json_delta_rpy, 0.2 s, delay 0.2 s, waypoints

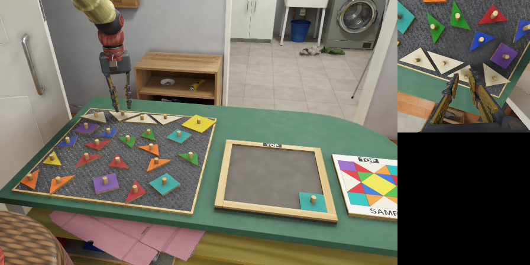R 774 69 916, -1 -1 -100, -42 91 -1, 26. Camera -114 -404 1430, 82 19 -55, 22 -98 -1

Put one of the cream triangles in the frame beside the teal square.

{"arm": {"position": {"x": 6.1, "y": 9.5, "z": -3.4}, "rotation": {"roll": 0.6, "pitch": -0.3, "yaw": 0.2}}}
